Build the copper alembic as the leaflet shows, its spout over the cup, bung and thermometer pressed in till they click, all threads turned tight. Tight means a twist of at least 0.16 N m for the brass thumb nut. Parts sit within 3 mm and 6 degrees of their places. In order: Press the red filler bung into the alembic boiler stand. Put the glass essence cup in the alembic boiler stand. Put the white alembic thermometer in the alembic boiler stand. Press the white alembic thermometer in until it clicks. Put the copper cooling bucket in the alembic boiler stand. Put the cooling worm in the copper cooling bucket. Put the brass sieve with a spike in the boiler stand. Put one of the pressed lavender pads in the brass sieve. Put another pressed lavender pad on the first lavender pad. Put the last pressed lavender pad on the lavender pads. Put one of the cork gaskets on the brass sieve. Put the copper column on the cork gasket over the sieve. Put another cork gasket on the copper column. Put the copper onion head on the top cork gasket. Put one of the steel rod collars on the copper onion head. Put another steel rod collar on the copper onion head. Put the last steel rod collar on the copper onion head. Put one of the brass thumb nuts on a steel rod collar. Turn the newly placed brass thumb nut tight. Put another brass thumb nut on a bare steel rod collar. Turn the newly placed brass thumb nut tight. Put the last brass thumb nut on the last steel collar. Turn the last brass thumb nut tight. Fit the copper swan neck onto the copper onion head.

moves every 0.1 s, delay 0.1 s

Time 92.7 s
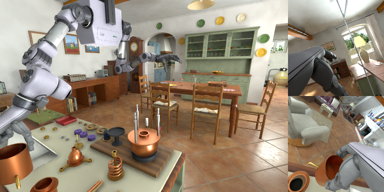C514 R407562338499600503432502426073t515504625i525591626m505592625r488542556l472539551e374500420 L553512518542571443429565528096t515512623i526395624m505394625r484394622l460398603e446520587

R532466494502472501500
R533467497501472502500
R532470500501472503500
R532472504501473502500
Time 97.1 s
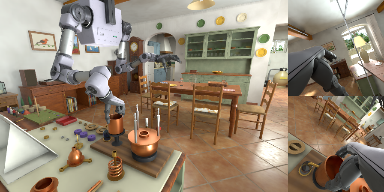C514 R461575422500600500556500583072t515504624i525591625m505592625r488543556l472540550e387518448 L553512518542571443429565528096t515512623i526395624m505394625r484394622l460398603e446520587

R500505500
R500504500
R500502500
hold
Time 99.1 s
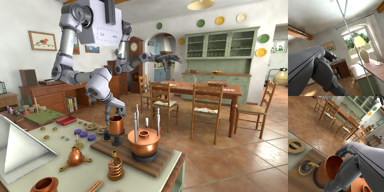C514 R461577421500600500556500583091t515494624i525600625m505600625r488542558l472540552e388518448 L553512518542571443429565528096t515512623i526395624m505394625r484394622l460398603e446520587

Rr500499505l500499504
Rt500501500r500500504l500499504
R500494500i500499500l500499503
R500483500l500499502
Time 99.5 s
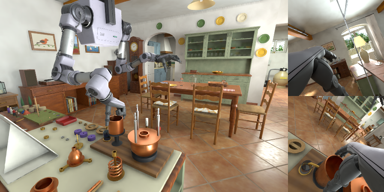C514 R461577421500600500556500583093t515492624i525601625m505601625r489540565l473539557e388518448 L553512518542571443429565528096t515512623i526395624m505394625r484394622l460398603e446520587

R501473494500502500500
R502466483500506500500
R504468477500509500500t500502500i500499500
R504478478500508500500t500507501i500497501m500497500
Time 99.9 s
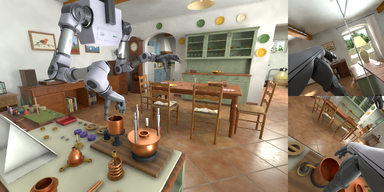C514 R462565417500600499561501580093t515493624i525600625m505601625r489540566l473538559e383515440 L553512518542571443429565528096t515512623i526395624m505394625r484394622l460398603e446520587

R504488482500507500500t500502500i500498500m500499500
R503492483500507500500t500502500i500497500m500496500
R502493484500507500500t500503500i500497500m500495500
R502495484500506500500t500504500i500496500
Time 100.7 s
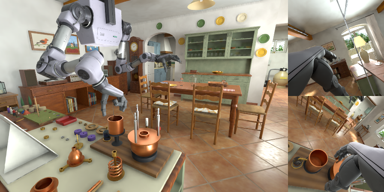C514 R464558403499600500575501566074t515502625i525592626m505591625r489540566l473538559e382509429 L553512518542571443429565528096t515512623i526395624m505394625r484394622l460398603e446520587

R503500485500506499500t500503500i500496500m500495500
R503500485500506500500t500503500i500496500
R502501485500506500500t500503500i500496500m500495500
R502502485499506500500t500503500i500496500
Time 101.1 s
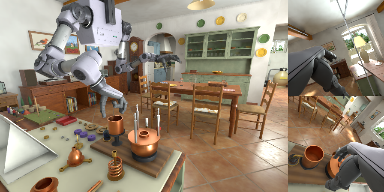C514 R465558397500600500580500559065t516506625i524587626m505586625r489540566l473538559e383507427 L553512518542571443429565528096t515512623i526395624m505394625r484394622l460398603e446520587

R502503485499507500500t499503500i500496500m500495500
R503504486500507500500t499504500i500496500
R502505486500506500500i500495500m500495500
R502505486500506500500t500504500
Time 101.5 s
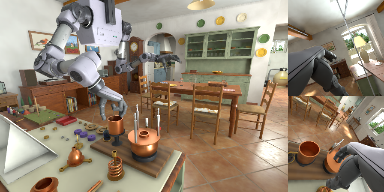C514 R466559391500600500586500551056t515510625i524582626m505581625r489540566l473538559e384507425 L553512518542571443429565528096t515512623i526395624m505394625r484394622l460398603e446520587

R503505487500506500500t500504500i500495500m500495500
R503506487500506500500t500504500
R503508487499506500500t500504500i500495500m500496500
R502508487499506500500t500504500m500497500
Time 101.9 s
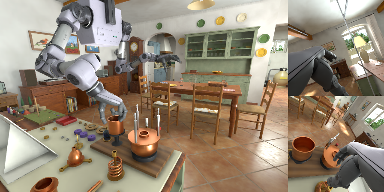C514 R467562385500600500590500544046t515514625i523576626m505576625r489540566l473538559e387507424 L553512518542571443429565528096t515512623i526395624m505394625r484394622l460398603e446520586

R502511485500507500500t500505500i500495500m500496500
R503514482500508500500t500505500
R504522479500510500500t500505500
R504532476500511500500t501506499i500497499m500496499
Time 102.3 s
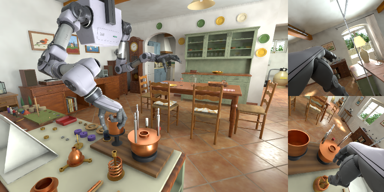C514 R468566379500600500593500536037t515519625i523571626m505572625r489540566l473538559e390507424 L553512518542571443429565528096t515512623i526395624m505394625r484394622l460398603e446520586

R503536479499510500500t500502500i500500499m500499500
R503530489499506500500i500501500
R500520497m500502500
Rm500501500
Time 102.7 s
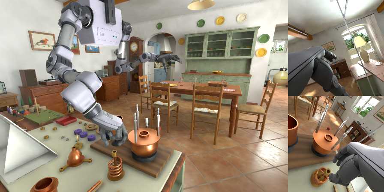C514 R469580372500600501597500523033t515523625i523571625m505570625r489540566l473538559e400508424 L553512518542571443429565528096t515512623i526395624m505394625r484394622l460398603e446520586

R500502499
hold
hold
R500509501500500499500
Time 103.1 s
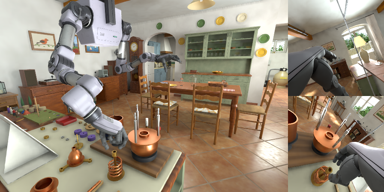C514 R469581371500600500597500523033t515523625i523571625m505571625r489540566l473538559e401509424 L553512518542571443429565528096t515512623i526395624m505394625r484394622l460398603e446520586

R499518502
R500521503
R500517501
R500510500
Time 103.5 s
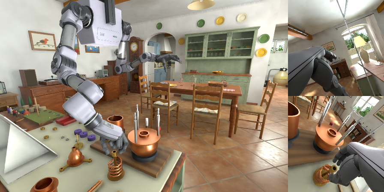C514 R469589372501600500597499523033t515523625i523571625m505571625r489540566l473538559e405509425 L553512518542571443429565528096t515512623i526395624m505394625r484394622l460398603e446520586

hold
hold
Rt500503500i500498500m500498500
Rt500506500i500495500m500495500
Rt500506500m500495500
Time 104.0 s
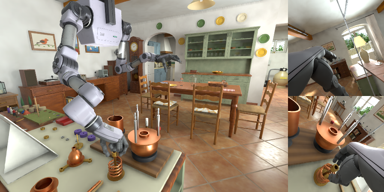C514 R469590372500600500597500523031t515524625i523570625m505570625r489540566l473538559e405509425 L553512518542571443429565528096t515512623i526395624m505394625r484394622l460398603e446520586

Rt500506500i500495500m500495500
Rt500505500i500495500m500495500
Rt500505500i500495500m500495500
Rt500505500i499495500m500495500
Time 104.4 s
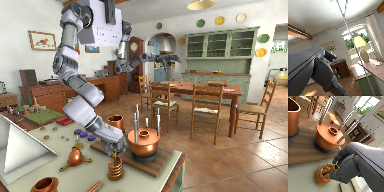C514 R469590372500600500597500523017t515531625i522564625m505563625r489540566l473538559e405509425 L553512518542571443429565528096t515512623i526395624m505394625r484394622l460398603e446520587

Rt500501500i499495500m500495500
Rt500506498i500497499m500498499
Rt501516495i500494498m500494497r500500498l500500498
Rt503525490i499490496m500491495r500500497
Rt503526489i499488495m500489494l500500497
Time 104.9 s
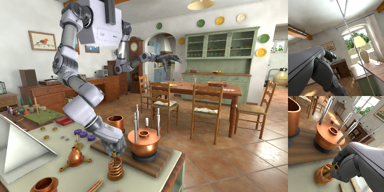C514 R469590372500600500597500523012t515533625i522561626m505560625r489540565l473538558e405509425 L553512518542571443429565528096t515512623i526395624m505394625r484394622l460398603e446520587

Rt503526489i499486495m500488494r500500497
Rt503525490r500500497l500500498
Rl500500498
Rr500501497l500500498
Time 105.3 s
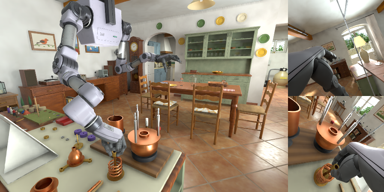C514 R469590372500600500597500523011t515535624i522561625m505560625r489540560l473538555e405509425 L553512518542571443429565528096t515512623i526395624m505394625r484394622l460398603e446520587

hold
R500498500r500501497l500501498
R500489499
R500477499
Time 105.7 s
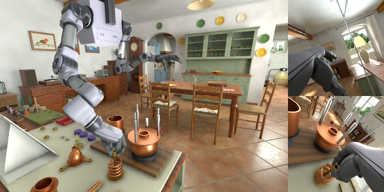C514 R469589372500600500597500523011t515535624i522561625m505560625r488541557l473538553e405509425 L553512518542571443429565528096t515512623i526395624m505394625r484394622l460398603e446520587

R500464501500497500500r500501499l500501498
R499454504500492500500
R499449508500488500500
R498448513501486500500
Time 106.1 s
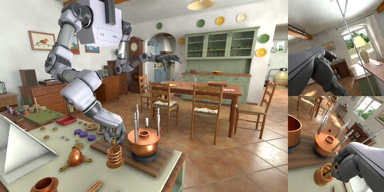C514 R469573373500600499595500530011t515535624i522561625m505560625r488542556l472539551e397508424 L553512518542571443429565528096t515512623i526395624m505394625r484394622l460398603e446520587

R496451520501484500500
R495454526501482500500
R494459532501481500500
R494465536501481500500
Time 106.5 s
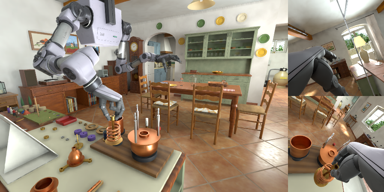C514 R467551384501600499584500554011t515535624i522561625m505560625r488542556l472539551e386503419 L553512518542571443429565528096t515512623i526395624m505394625r484394622l460398603e446520587

R493470541501481500500
R493475546501481500500
R492482550502482500500
R491489551502483500500
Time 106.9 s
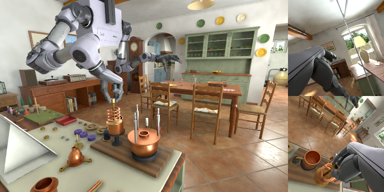C514 R464541402501600500567500574011t515535624i522561625m505560625r488542556l472539551e380502420 L553512518542571443429565528096t515512623i526395624m505394625r484394622l460398603e446520587

R491497551501485500500
R492505547501489500500
R495513532501493500500
R498517513
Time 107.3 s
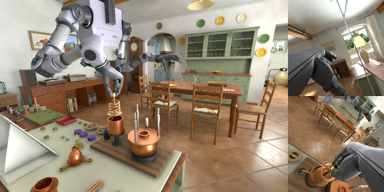C514 R461543421501600500554499584011t515535624i522561625m505560625r488542556l472539551e379509431 L553512518542571443429565528096t515512623i526395624m505394625r484394622l460398603e446520586

R500512502501499500500
R500505500
hold
hold
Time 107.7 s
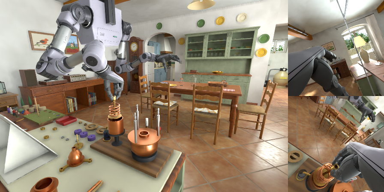C514 R461546421501600501553499585011t515535624i522561625m505560625r488542556l472539551e380510433 L553512518542571443429565528096t515512623i526395624m505394625r484394622l460398603e446520586

hold
R500501499
R500503499
R500505500
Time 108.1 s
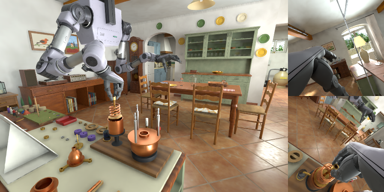C514 R461547421501600501553499585011t515535624i522561625m505560625r488542556l472539551e380511434 L553512518542571443429565528096t515512623i526395624m505394625r484394622l460398603e446520587

R500505500
R500504500
R500503500
R500503500t504524491r500501499l500501500
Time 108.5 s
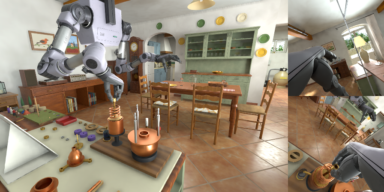C514 R461549421501600501553499585011t515535624i522561625m505560625r488542556l472539551e380511435 L553512518542571443429565528096t515512623i526395624m505394625r484394622l460398603e446520587

R500503500
hold
hold
R500500500
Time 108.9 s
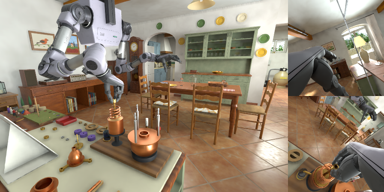C514 R461550421501600501553499585011t515534624i522561625m505560625r488543555l472540551e380512435 L553512518542571443429565528096t515512623i526395624m505394625r484394622l460398603e446520587

hold
hold
hold
hold
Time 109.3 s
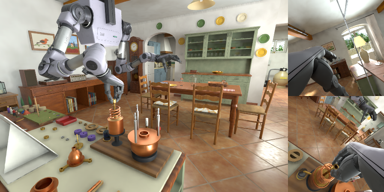C514 R461550421501600501553499585011t515534624i522561625m505560625r488543555l472540551e381512436 L553512518542571443429565528096t515512623i526395624m505394625r484394622l460398603e446520587

hold
hold
R499509500
R499520500
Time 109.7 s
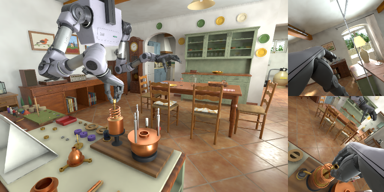C514 R461551421501600501553499585011t515534624i522561625m505560625r488543555l472540551e381512436 L553512518542571443429565528096t515512623i526395624m505394625r484394622l460398603e446520587

R500527500
R501527500
R500525499
R500522500
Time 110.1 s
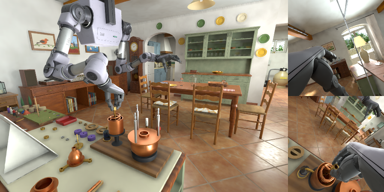C514 R461562421501600501553498585011t515534624i522561625m505560625r488543555l472540551e384515442 L553512518542571443429565528096t515512623i526395624m505394625r484394622l460398603e446520586

R500516500
R500510500t502519493i499489496m500491496
R500504500t501506498i500496499m500497499
Rt500499500i500501500m500501500
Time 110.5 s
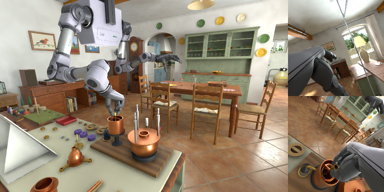C514 R461567421501600501553498585012t515534624i522561625m505560625r488543555l472540551e385517444 L553512518542571443429565528096t515512623i526395624m505394625r484394622l460398603e446520586

hold
Ri500501500m500501500
Rt500500499i500501500
Rt500498500i500503500m500503500
Rt500493500i501506500m500507500r500499503l500499502
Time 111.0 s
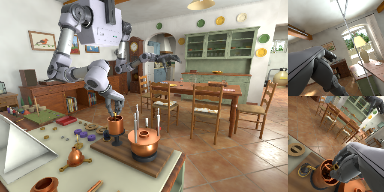C514 R461567421501600501553499585017t515532624i522564626m505563625r488543555l472540551e385517444 L553512518542571443429565528096t515512623i526395624m505394625r484394622l460398603e446520587

Rt500491500i501506500m500509500r500497506l500499504
Rt500494500m500505500r500498507l500499504
Rm500501500r500498506l500499505
Rr500500505l500499504
